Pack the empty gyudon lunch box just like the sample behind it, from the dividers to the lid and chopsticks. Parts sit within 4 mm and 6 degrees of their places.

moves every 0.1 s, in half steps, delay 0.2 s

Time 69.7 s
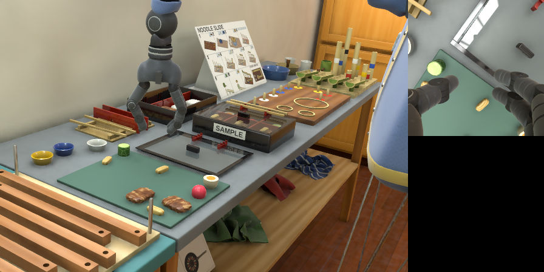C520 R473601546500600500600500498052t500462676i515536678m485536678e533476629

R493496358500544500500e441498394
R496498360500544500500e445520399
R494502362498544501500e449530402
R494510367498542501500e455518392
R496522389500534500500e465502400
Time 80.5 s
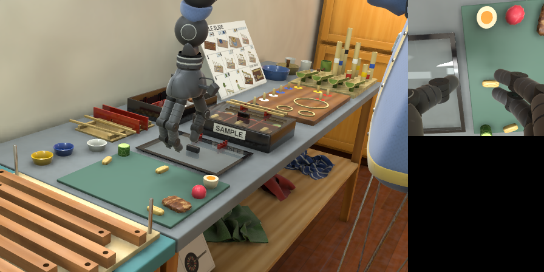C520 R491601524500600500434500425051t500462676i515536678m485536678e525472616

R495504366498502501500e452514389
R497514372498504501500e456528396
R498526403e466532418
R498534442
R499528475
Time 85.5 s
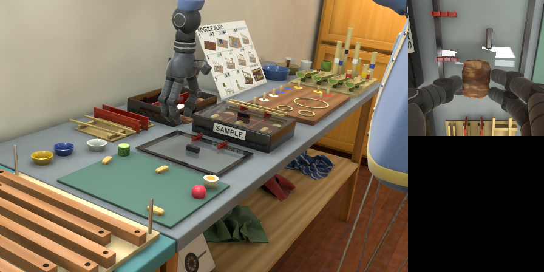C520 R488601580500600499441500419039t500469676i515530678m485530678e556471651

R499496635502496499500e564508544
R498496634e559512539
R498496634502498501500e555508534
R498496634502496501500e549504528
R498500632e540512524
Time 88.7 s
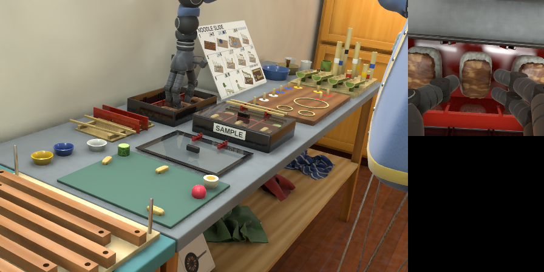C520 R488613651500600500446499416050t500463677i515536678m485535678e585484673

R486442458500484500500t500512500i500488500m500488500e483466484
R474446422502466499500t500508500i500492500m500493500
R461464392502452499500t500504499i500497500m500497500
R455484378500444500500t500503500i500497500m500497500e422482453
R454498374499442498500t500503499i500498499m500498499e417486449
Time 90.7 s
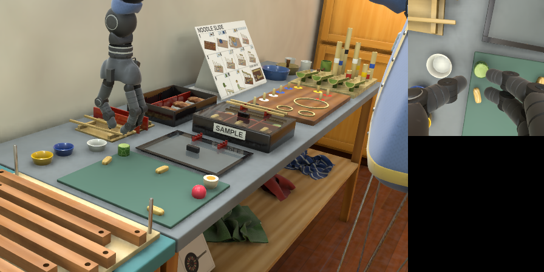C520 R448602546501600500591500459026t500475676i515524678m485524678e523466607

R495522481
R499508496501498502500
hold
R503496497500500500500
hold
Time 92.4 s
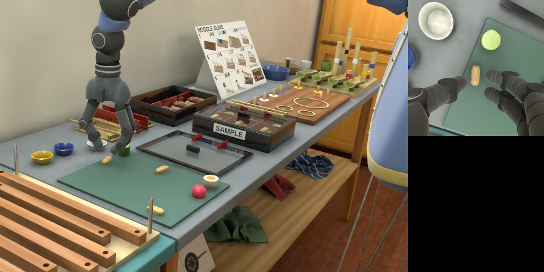C520 R444612535500600500597500477026t500475676i515524678m485524678e516471597

R503526497t500504500
R503514497t500504500i500496500m500496500
R501504498t500504500i500496500m500496500
Rt500504500i500496500m500496500
Rt500504500i500496500m500496500
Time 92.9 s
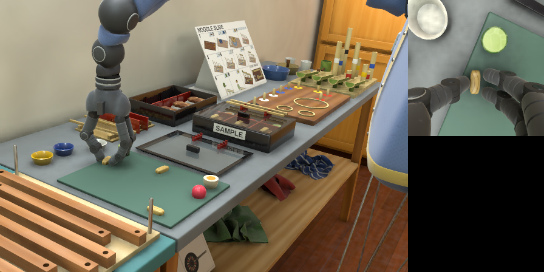C520 R444618534500600500597500477017t500480676i515519678m485519678e514476596

Rt500504500i500496500m500496500
Rt500499500i500496500m500496500
Rt500501500i500499500m500499500
Rt500502499
R501498498
R501480498t500503499i500499499
R502456501500498500500m500499499
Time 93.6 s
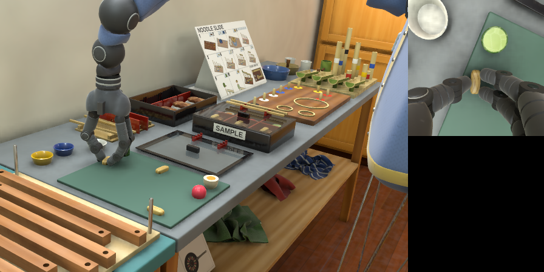C520 R444618534500600500597500477011t500482676i515515678m485515678e514476596

R508426521500492500500e523446516
R517414545500484500500
R527432580500472500500
R538466606499462498500
R540490620499458498500e552492589
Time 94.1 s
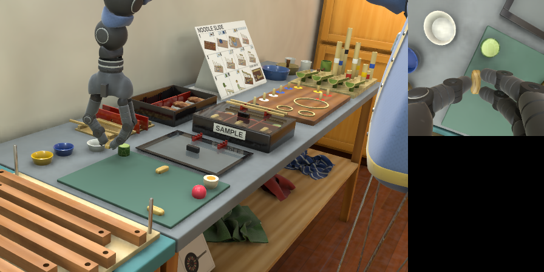C520 R446604541499600500599501485011t500482676i515515678m485516678e522463604

R538496620500456500500e552512595
R539498618500456500500e556528603
R541496617502458499500e557522592
R542498619502458499500e564528594
R542496619502456499500e566524587
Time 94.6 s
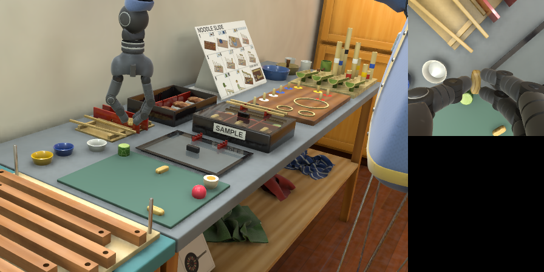C520 R455602569499600499598501520011t500482676i515515678m485516678e534463624

R542498619500456500500e568532585
R539496618500456500500e567526575
R540498620502456499500e571536575
R540498620502456499500
R541500617501458498500e566522556
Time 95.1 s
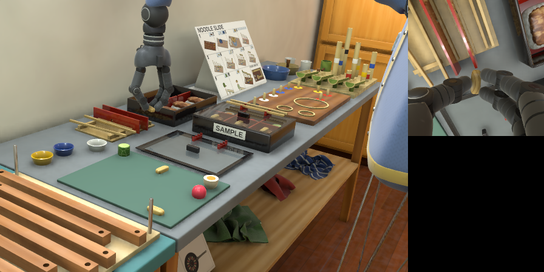C520 R466602601499600499583501556011t500482676i515515678m485516678e553468647

R537500608500460500500e560530552
R529508581500470500500e544530539
R519514553502480499500
R508508523
hold
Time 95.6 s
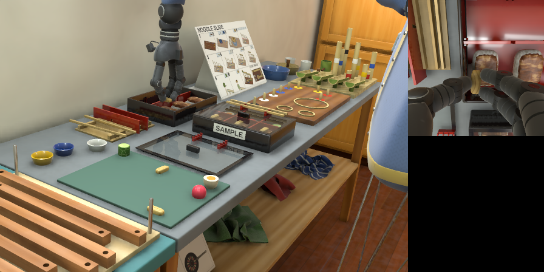C520 R476603629500600499558501581011t500483676i515516678m485516678e570475663

hold
hold
R499498498
hold
R501506498
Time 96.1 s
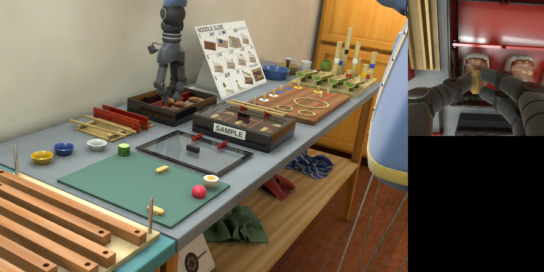C520 R477605633500600500555500583011t500482676i515515678m485516678e571475663

R501520498500498500500
R501528498t500501500i500499500m500499500
R501524498500498500500t500501500i500499500m500499500
R503514495t500498500i500502500m500502500
Rt500497500i500503500m500503500
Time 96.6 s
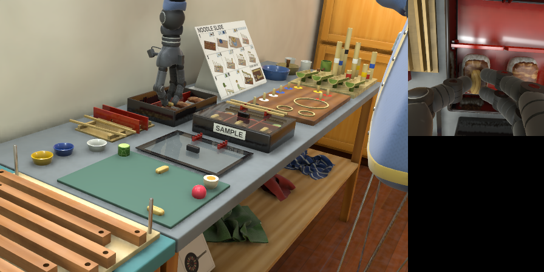C520 R476608633500600500554500584011t500482676i515516678m485516678e570477663

Rt500496500i500505500m500504500
hold
Rm500502500
Ri500501500
hold
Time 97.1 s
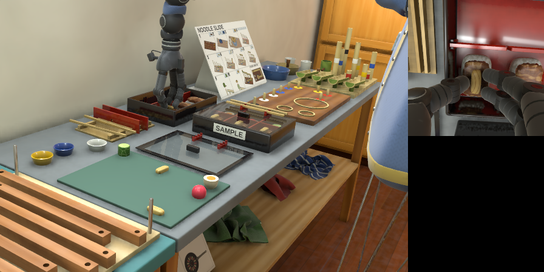C520 R477611632500600500554500584018t500479677i515519678m485519678e570479663

R501486498
R501464498
R501450473500512500500t500497500i500503500m500503500
R503452431500530500500
R503466393500546500500e471494479
R505482376502554499500e457502473
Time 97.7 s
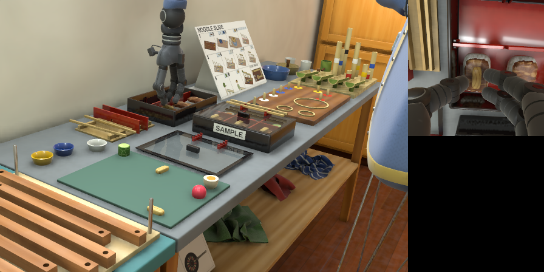C520 R477605631500600499557501583021t500478677i515521678m485521678e571476663

R505494370502556499500m500501500e450512470
R504498368500558500500e448516469
R507500369498558499500e444518464
R507496369498558499500e443514460
R507498369500558500500
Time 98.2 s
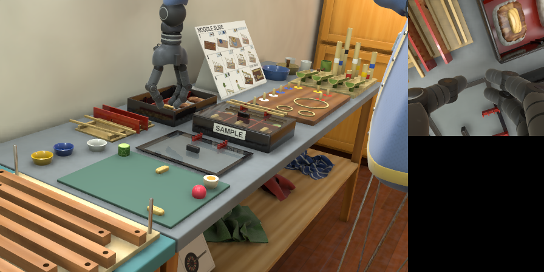C520 R477601601499600500588500548025t500475677i515523678m485523678e561476656

R505498370500558500500e435514448
R505498370500558500500e433488432
R505498372500558500500e433484425
R507498369498558501500e436502429
R507498369498558501500e437520433
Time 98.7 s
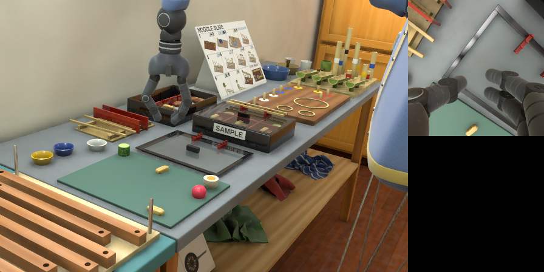C520 R478601567500600501600500498025t500475677i515523678m485523678e544476642

R506502374498558501500e438522426
R504510376499556498500e441496415
R503522401500544500500e452496424
R503532437500528500500e466518453
R503530472498514501500e484528486
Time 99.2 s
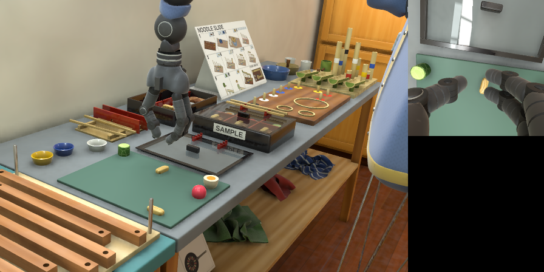C520 R479602534500600500586500448025t500475677i515523678m485523678e527477621

R502514493
R502502499
hold
hold
hold
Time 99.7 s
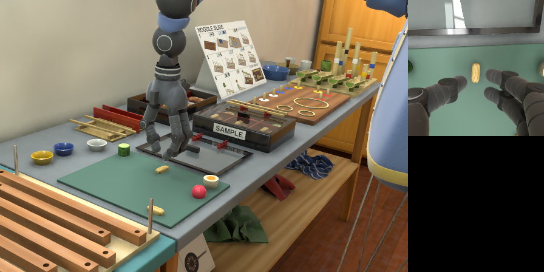C520 R479608526500600500578500437026t500475677i515523678m485523678e522479614

R501512498
R502524499
R502534499
R500534500t500504500i500496500m500496500
R501534498t500505500m500495500
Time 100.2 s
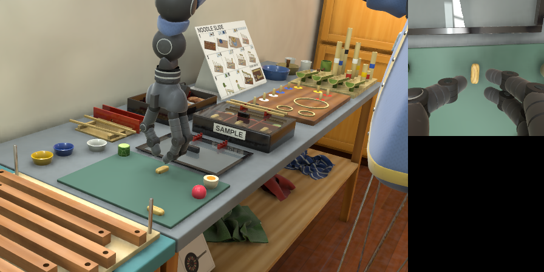C520 R480610526500600500578500438026t500475677i515523678m485523678e522481614

R501530498t500505500i500496500
R501516498500502500500t500505500i500496500m500495500
R501504498t500505500i500496500m500495500
Rt500505500i500496500m500495500
Rt500505500i500496500m500495500
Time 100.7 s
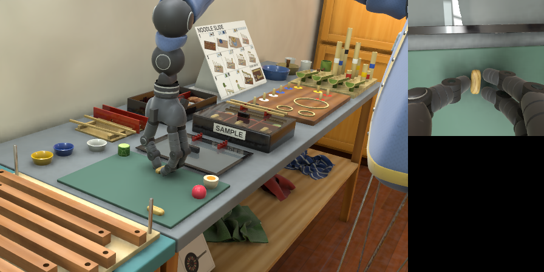C520 R479618526500600500578500437015t500481676i515519678m485518678e520487614

Rt500501500i500499500m500499500
Rt500502499i500499499m500498499
R501502498
hold
R501496498
R501476498
R503450503e512464505
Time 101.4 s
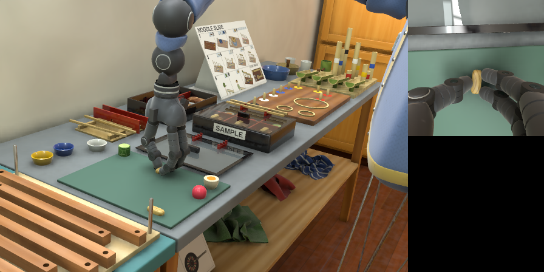C520 R479618526500600500578500437010t500483677i515517678m485516678e520487614

R503422526500508500500
R506410557502520499500
R508434593502532499500
R509468620500540500500
R509492635499544498500e573506598
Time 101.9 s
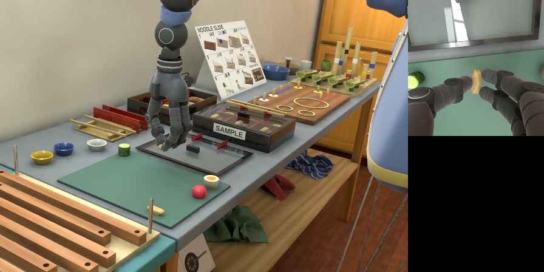C520 R480603534500600500571500430010t500483677i515517678m485516678e526477620

R510498637499546498500e576506591
R508498633502546499500e576508585
R510498632502546501500e579512580
R510496632502544499500e579514575
R511498634502544499500e580516571
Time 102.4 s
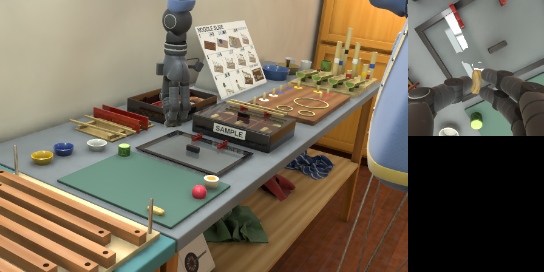C520 R482601569500600500538500408010t500483677i515517678m485516678e545477644

R509496635502544499500e578514563
R508496633502546499500e576514557
R510496632502546501500e572514550
R510498632502544501500e569516545
R510496632502544499500e565516540
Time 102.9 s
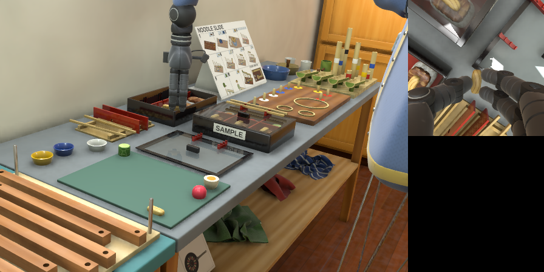C520 R485601605500600499498499400010t500483677i515517678m485516678e567480662

R510498632502544499500e560518535
R510500630502544501500e554518530
R508504623502542501500e546516524
R508512593502532499500
R506518557502520499500
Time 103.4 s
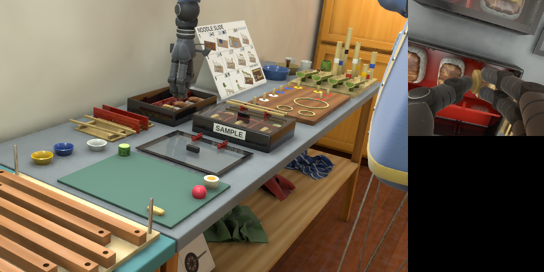C520 R488601640500600499459499409010t500483677i515517678m485516678e584483672

R502514522
R499504504502502501500
hold
hold
hold
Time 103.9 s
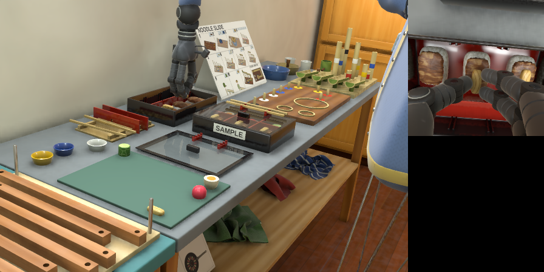C520 R489605651500600500448500415010t500483677i515517678m485516678e588486674

hold
R501496496
hold
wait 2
R499510496
R499522496i500499500
